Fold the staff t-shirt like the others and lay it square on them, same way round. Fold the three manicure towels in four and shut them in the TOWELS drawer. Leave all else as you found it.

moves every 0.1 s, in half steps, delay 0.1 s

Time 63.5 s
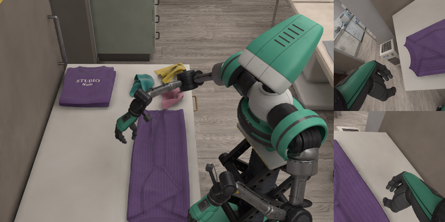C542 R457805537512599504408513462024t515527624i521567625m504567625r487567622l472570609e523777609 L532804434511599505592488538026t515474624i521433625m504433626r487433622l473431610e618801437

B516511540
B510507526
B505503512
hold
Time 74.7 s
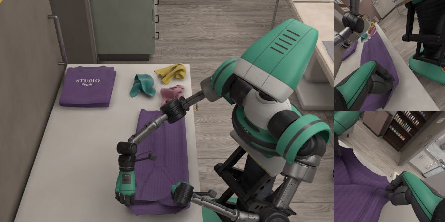C542 R465818470500600495499495400000t515542624i522553626m504551626r487547621l472549609e508782564 L519818467501600496499496400000t516460625i522448626m505450625r487453622l473451609e593791428

R499476513496500499500 L501476512498500499500
R500488506 L502486508
hold
R500498500
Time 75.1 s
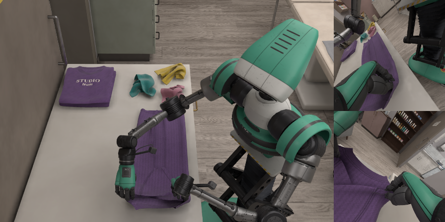C542 R465812472500600493499493400000t515542624i522553626m504551626r487547621l472549609e508782567 L519813470501600493500493400000t516460625i522448626m505450625r487453622l473451609e590790428

hold
hold
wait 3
R501486504498500500500 L500486506499500502500
R501470510 L499470513497500503500e489482490
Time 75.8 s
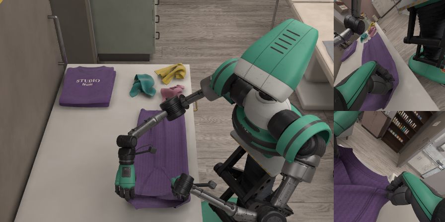C542 R465812472500600493499493400000t515542624i522553626m504551626r487547621l472549609e508782567 L519812470501600493499493400000t516460625i522448626m505450625r487453622l473451609e590790428

R500452516496500501500 L500452523494500501500e480470485
R502442522494500500500 L501442529494500501500e473460482
R501438527494500500500 L500438533494502501500e467458486
R500438531494500500500 L501436535494500500500e466462494
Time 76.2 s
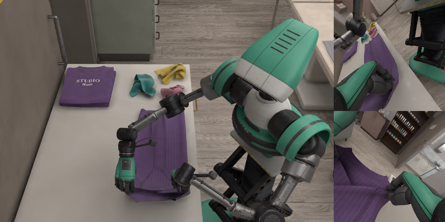C542 R465803475500599490499490401000t515542624i522553626m504551626r487547621l472549609e507780570 L519803474500599490499490401000t516460625i522448626m505450625r487453622l473451609e587784426

R499440535494500500500 L499438537494500500500e462458495
R499440537491500498500 L500440541494500500500e461454500
R500442541491500498500 L501442543492500500500e460454506
R499446544492500500500 L501444543492500500500e460448506
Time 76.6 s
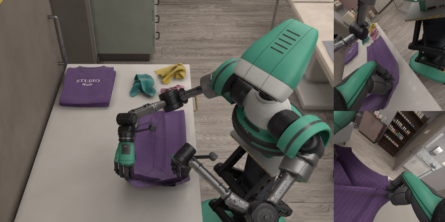C542 R465790482500599485499485401000t515542624i522553626m504551626r487547621l472549609e506778577 L519791482499599485499485401000t516460625i522447626m505450625r487453622l473451609e578775425

R499458537494500500500 L501456537494500500500e467458507
R501468529496500499500 L501468527e475474508
R502482514 L500484515498500500500
hold
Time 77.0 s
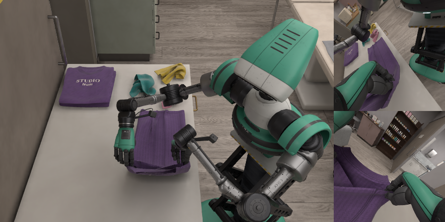C542 R465781490500598480499480402000t515542624i522553626m504551626r487547621l472549609e506776583 L519781489499598480499480402000t516460625i522447626m505450625r487453622l473451609e571767426

hold
hold
L502498500
B498498500
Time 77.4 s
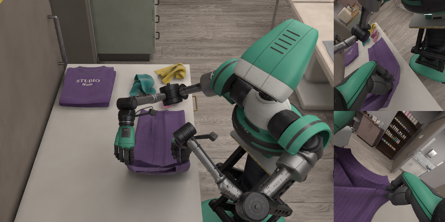C542 R465780490500598480499480402000t515542624i522553626m504551626r487547621l472549609e506776584 L519780490499598479499479402000t516460625i522447626m505450625r487453622l473451609e571766427

B496493500
R500498502 B493487500
R500498506498500500500 B489482500
B485477500
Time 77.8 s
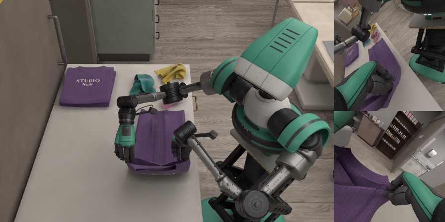C542 R465780494500598480499480402000t515542624i522553626m504551626r487547621l472549609e506776587 L519780493499598479499479402000t516460625i522447626m505450625r487453622l473451609e571766430

B483471500
B481467500
B478464500
B476461500
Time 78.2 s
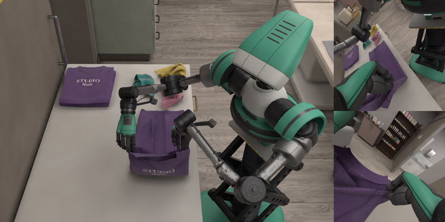C542 R465780509500598479499479402000t515542624i522553626m504551626r487547621l472549609e506776601 L520780509499598479499479402000t516460625i522447626m505450625r487453622l473451609e571766443

L500498502 B475458500
B474456500
B474455500
B474455500
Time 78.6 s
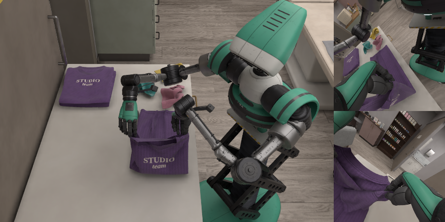C542 R466780530500598479499479402000t515542624i522553626m504551626r487547621l472549609e507776621 L520780530499598479499479402000t516460625i522447626m505450625r487453622l473451609e572766464

B474456500
B474457500
B475459500
B477462500
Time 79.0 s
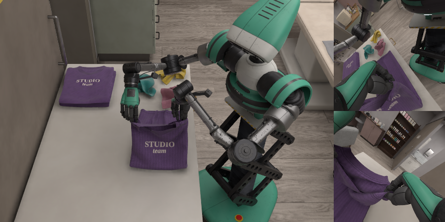C542 R466780552500598479499479402000t515542624i522553626m504551626r487547621l472549609e507776643 L520780552499598479499479402000t516460625i522447626m505450625r487453622l473451609e572766486

B479465500
B481469500
B484474501
B488479500
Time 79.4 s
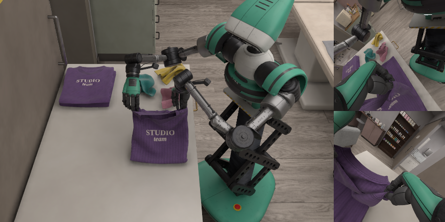C542 R466780570500598479499479402000t515542624i522553626m504551626r487547621l472549609e507776661 L521780569499598479499479402000t516460625i522447626m505450625r487453622l473451609e572766504

B491484500
B493489500
hold
hold
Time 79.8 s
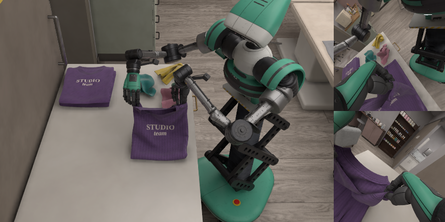C542 R467780577500598479499479402000t515542624i522553626m504551626r487547621l472549609e507776669 L521780576499598479499479402000t516460625i522447626m505450625r487453622l473451609e572766512

hold
hold
hold
hold
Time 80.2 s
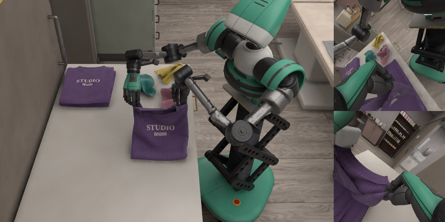C542 R467780576500598479499479402000t515542624i522553626m504551626r487547621l472549609e508776670 L521780575499598479499479402000t516460625i522447626m505450625r487453622l473451609e573766513

hold
hold
hold
R499510513496500501500 L499510513496500499500
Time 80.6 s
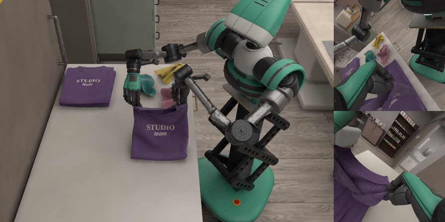C542 R467780576500598479499479402000t515542624i522553626m504551626r487547621l472549609e508776670 L521780576499598479499479402000t516460625i522447626m505450625r487453622l473451609e573766513

R497524530492500500500 L499524529492500500500
R497542546487500499500 L497538546488500501500e481486515
R495552555484500500500 L497550554484500500500e475468515
R497560554482500501500 L497558554481500499500e472468522
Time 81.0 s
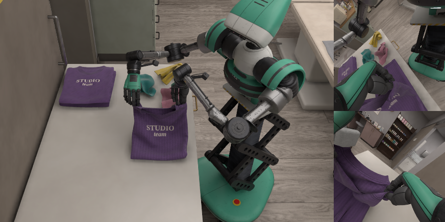C542 R466787583500596472499472404000t515543624i522553626m504551626r487547621l472549609e511779676 L520787582499596472499472404000t516460625i522447626m505450625r487453622l473451609e570765515

R498564550481500499500 L500562549481500499500e473486532
R499566546481500499500 L501564543484500500500
R500568539484500500500 L500566539484500502500
R501570535485500500500 L500566533486500502500
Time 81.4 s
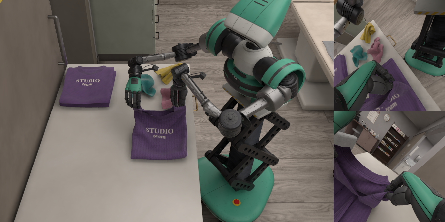C542 R466800592500591459499459409000t515543624i522553626m504551626r487547621l472549609e522785687 L520800592500591459499459409000t516460625i522447626m505450625r487453622l473451609e564762521

R502572532487500499500 L500568531486500502500
R501574529488500501500 L501572529488500501500
R502574524488500501500 L503574526487500499500
R502564516489500499500 L501562518490500501500
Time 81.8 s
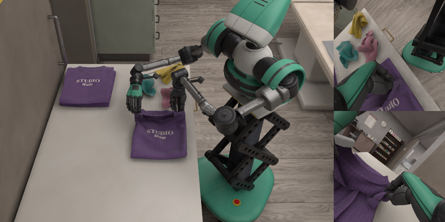C542 R466815598499586450500450414000t515543624i522553626m504551626r487547621l472549609e531791689 L520815598500586450499450414000t516460625i522447626m505450625r487453622l473451609e562765530

R502546510494500500500 L501544510492500502500
R503524503 L501522504
R502506501500500500500
hold
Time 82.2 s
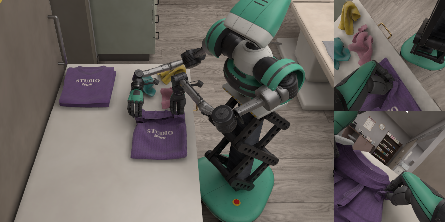C542 R466823600499584446499446416000t515543624i522553626m504551626r487547621l472549609e535796687 L520823600500584445500445416000t516460625i522447626m505450625r487453622l473451609e561768535

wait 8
R500500500
hold
R500500500498500500500
hold
hold
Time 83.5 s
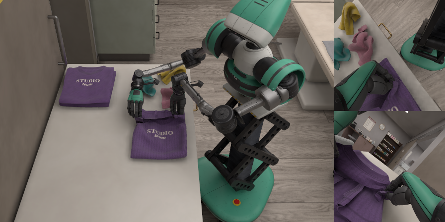C542 R466823600500584446499446416000t515543624i522553626m504551626r487547621l472549609e535796687 L520823600499584446500446416000t516460625i522447626m505450625r487453622l473451609e561768535

hold
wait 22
R500500502 L500502502496500499500
R499502504496500499500 L501504506491500498500
R501504510492500500500 L501504510485500500500
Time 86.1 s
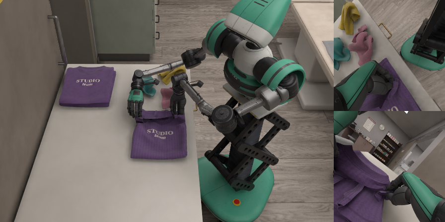C542 R466823600499584445499445416000t515543624i522553626m504551626r487547621l472549609e536796687 L520823600500583445500445417000t516460625i522447626m505450625r487453622l473451609e561768535

R501506512492500500500 L500504515482500501500
R499508513492500500500 L500506515480502501500
R499506513490500501500 L502506514480502501500
R501506512490500501500 L502506514481500499500i496526487
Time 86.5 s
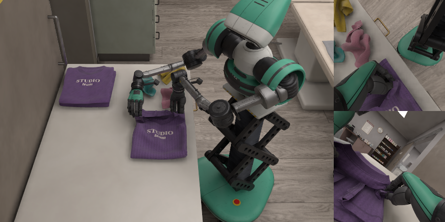C542 R466824603499580440500440420000t515543624i522553626m504551626r487547621l472549609e537797686 L520824602499576435499435424000t516460625i522447626m505450625r487453622l473451609e558767543

R501506512492500500500 L501506512481500499500
R501506510494500500500 L501506510484500500500e499508537
R500504506494500500500 L502504508490500501500e503514526
hold
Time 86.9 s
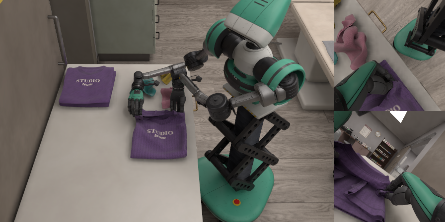C542 R466825605499576435500435424000t515543624i522553626m504552626r487547621l472549609e539799686 L520825604500566425499425434000t516460625i522447626m505450625r487453622l473451609e556766552

L500500500498500500500
hold
hold
Ri496474487
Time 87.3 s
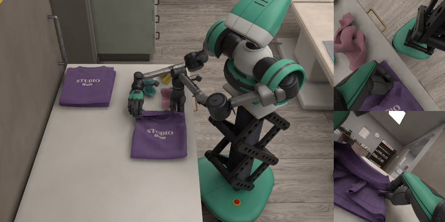C542 R466825605499575434500434425000t515543624i522553626m504552626r487547621l472549609e540799685 L520825605500564423499423436000t516460625i522447626m505450625r487453622l473451609e557767553

Rt505532483i497480491m500491495r500503501l500503501 Lt504466482i497520491m500506496r500497500l499497501
Rt502510495i498496497m500502498r499511501l501507500 Lt501487493i499501498m499495499r500492500l499493501
Rt501490500i499509499m500512500r500515500l499518501 Lt500508499i499490499m500487500r499484500l499486501
Rt501485501i500514500m501513500l500514500 Lt499513500i499486500m500486501r500488500l500484500
Rt501482501i500512499m500512500r501509499l500507499 Lt500517501i499488499m500487501r501491500l501489499
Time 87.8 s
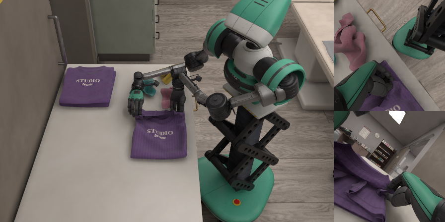C542 R466825605499575434500434425003t515540623i521558625m504559625r487559622l472561610e539799685 L520825605500564423499423436004t515460623i521442625m504442624r487441622l472440610e557767553

Rt500490501i500506500m500505500r500505500l501504499 Lt500509501i500495500m500495501r501495500
Rt500498500i500500499m500501500 Lt500502500m500499500
Ri500499500 Li500502500l500499500
Ri500499500r500501500
hold
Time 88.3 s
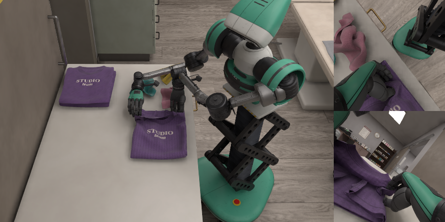C542 R466825605499575434500434425023t515528624i521566625m504566625r487565622l473568609e539799685 L520825605500564423499423436023t515472624i521435625m504434625r488434622l472432609e557767553

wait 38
R501496498t500499500i500501500m500501500r500501500l500502500 L500496498t500502500i500498500m500499500r500498500l500498500
R501494496t500493500i500507500m500507500r500507500l500507500 L501494496t500507500i500493500m500493500r500492500l500493500
R500494494t500488500i500512500m500512500r500512500l500512500 L501494496t500512500i500487500m500488500r500489500l500488500
R500494494t500484500i500516500m500516500r500513500l500516500 L501494496t500516500i500484500m500484500r500485500l500484500
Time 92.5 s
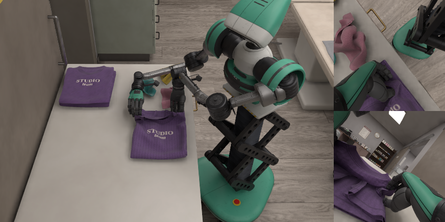C542 R466825605499575434500434425030t515524624i521569625m504570625r487570622l473572609e539799685 L521824604500564423499423436031t515476624i521430625m504430625r488429622l472428609e557767553

R500494494t500485500i500515500m500515500r500514500l500515500 L500492494t500515500i500485500m500486500r500486500l501488500
R499494494r500510500 L500492494i500491500m500491500r500490500
R499494494t500493500 L501494496
R500494494t500495500 L501494496l500497500
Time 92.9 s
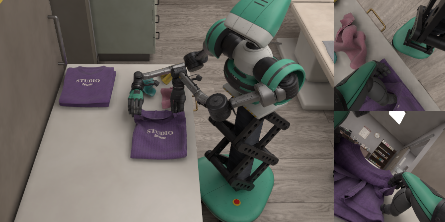C542 R466823603499575434500434425062t515509625i521586625m504586625r487586622l472590609e539799685 L521823603500564424499424436063t515492624i521414626m504414625r487414622l473413609e556767551

R500494494 L500494494
R500494494 L500492494
R500494494 L500492494
R500494494t500501500 L499494496
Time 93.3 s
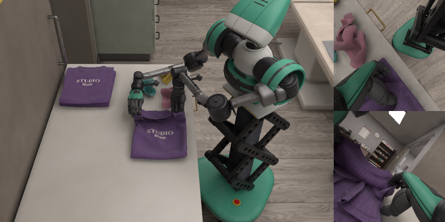C542 R466822602499575434500434425066t515505625i521587625m504587625r487587622l472590609e539799685 L521822602500564423499423436065t515493624i521414625m504414625r487413622l473410609e556766550

R500494494 L499494496
R500494494 L501494496
hold
hold
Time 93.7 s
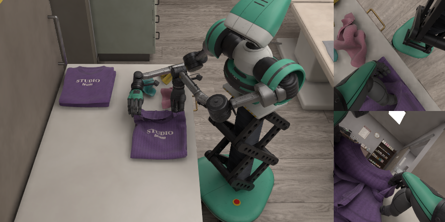C542 R466821601499575434500434425066t515506625i521587625m504587625r487587622l472590609e538799684 L521821601500564423499423436065t515493624i521414625m504414625r487413622l473410609e556766549

hold
L500498502
R500498508502500500500 L500498506502500500500
R500496516504500499500 L500496515504500501500
R501494527506500500500 L500494525508500500500
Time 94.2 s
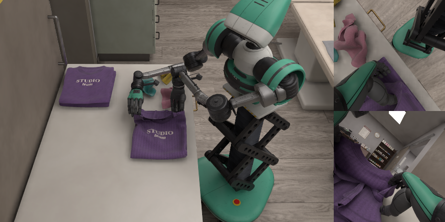C542 R466821602500576435499435424065t515506625i521587625m504587625r487587622l472590609e538799685 L520820602500565424499424435065t515493624i521414625m504414625r487413622l473410609e556766549

R500492533508500500500 L502492531510500499500
R501490537510500499500 L502492531510500499500
R501488535510500499500 L500490533511500501500
R499488535512500499500 L500486533513500501500
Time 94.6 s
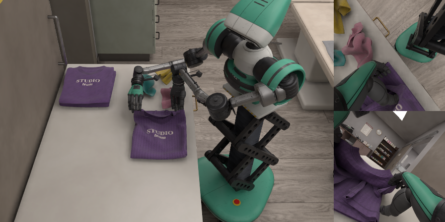C542 R466820609500580440499440420065t515506625i521587625m504587625r487587622l472590609e539796689 L521819608500570429499429430065t515493624i521414625m504414625r487413622l473410609e556766552

R498484533515500500500 L500484531516500500500
R500482533516500500500e494470534 L500482531521500501500e499492494
R500480533516500500500e494466534 L502480531521500501500e494482491
R500478531516500500500 L501476529519500501500e496484491
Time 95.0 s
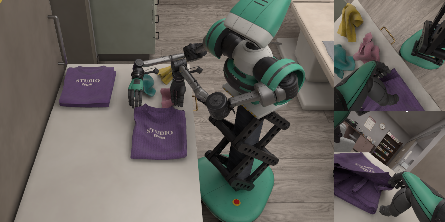C542 R466817616500586449499449414065t515506625i521587625m504587625r487587622l472590609e538791696 L521816616499579439499439421065t515493624i521414625m504414625r487413622l473410609e556766553

R499478529516500500500 L501476527520500499500e496486491
R500474525518500499500 L498474525518500499500e495482489
R500472523518500499500 L500472523518500499500e496484491
R499470521520500499500 L501472520516500500500e497484488
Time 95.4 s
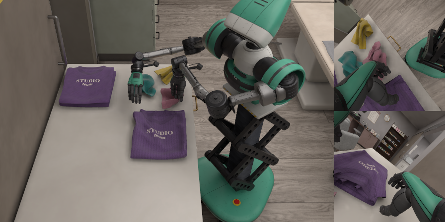C542 R466812622500592461499461408065t515506625i521587625m504587625r487587622l472590609e536784702 L521811622499587450499450413065t515493624i521414625m504414625r487413622l473410609e555762551

R499468519521500501500 L501470518516500500500e495476487
R500464515521500501500 L500468516515500500500e494470485
R500464515520500499500 L499466513515500500500e496470485
R501470510516500500500 L499472511513500501500e497476486
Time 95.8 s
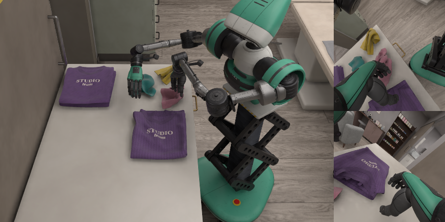C542 R466805627500597475499475403065t515506625i521587625m504587625r487587622l472590609e533776706 L521805626499592460499460408065t515493624i521414625m504414625r487413622l473410609e554757548

R500476506510500499500 L500480508510500499500e498482490
R500488502506500499500 L501490504
hold
hold
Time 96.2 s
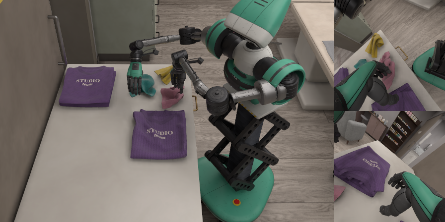C542 R466801628500598483499483402065t515506625i521587625m504587625r487587622l472590609e531771707 L521801628500594466499466406065t515493624i521414625m504414625r487413622l473410609e553753546

hold
R499492494500504500500t500502500i500497500m500497500r500497500l500499500 L501492479502492501500t500496500i500502500m500503500r500502500l500503500e503486472
R497482486500508500500t500504500i500495500m500495500r500495500l500496500 L503482454505484503500t500494500i500505500m500505500r500504500l500505500e508472442
R494470475502512500500t500504500i500495500m500495500r500495500 L504470427507478502500t500494500m500505500r500504500l500505500
R491464465504518499500t500504500i500495500m500495500r500496500l500496500 L505466408509472502500t500496500i500505500m500505500r500505500l500504500
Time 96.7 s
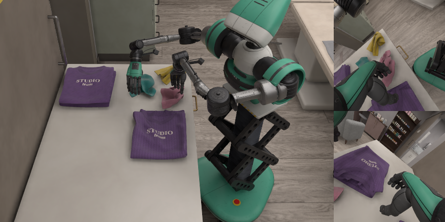C542 R465800627500598483496483402061t515508625i521584625m504584625r487584622l473587609e530770707 L521800624500594467504467406059t515490624i521416625m504416625r488415622l473414609e554750540

R488462460502520501500t500504500r500497500l500496500 L501464399509468504500t500496500i500502500m500501500
R489464457502518501500t500504500 L500464397509468504500t501486498i500507499m500504499
R489464457502518500500i500498500m500499500 L499464399509470504500t500498500i500502500m500501500
R489464455502520500500t500510499i500494499m500497499 L497468400509470504500t500503500i500499500
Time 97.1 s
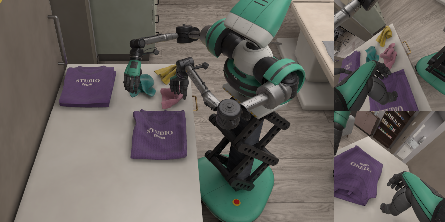C542 R463793619498599485483485403052t515513625i521579625m504580626r487580622l473582609e526767705 L521792603504597475526475407047t515483624i521421625m504420625r488420622l473418609e563749519

R491468451502520500500t500501500i500501500m499500500 L493470399509468502500i500497500
R493470448502518500500i500502500m500501500 L491470399509468502500i500499500
R490472447502518500500 L489472400509468504500
R490474445502520501500 L485476401509470504500
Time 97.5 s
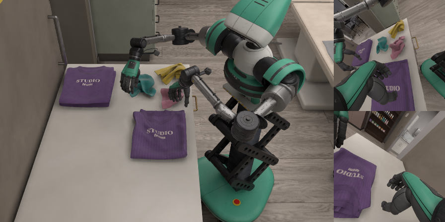C542 R461786610497599488469487406047t515516624i521578625m504579625r487580622l473582609e519767699 L520786582506598483548482414049t515485624i521421625m504421625r488420622l473418609e577749503

R492476444502520501500 L481478404509470504500
R492478444502518500500 L480478404509468504500
R493480440502520500500 L475480403507468504500
R494482437502522500500 L473484404503468505500
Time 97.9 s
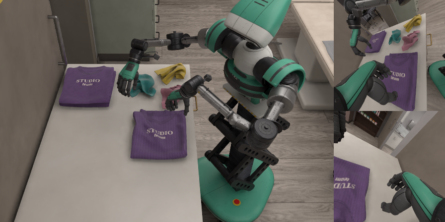C542 R459781598495599490455489411049t515515625i521579625m504580625r487580622l473582609e512770688 L516781562506600492567490426050t515485624i521421625m504421625r488420622l473418609e590749493

R499482432500522500500 L472484406501466506500
R504482429500522500500 L470484407501466506500
R509484423502524500500 L469484405501466506500
R512484418502524500500 L469486405501468506500e526488489
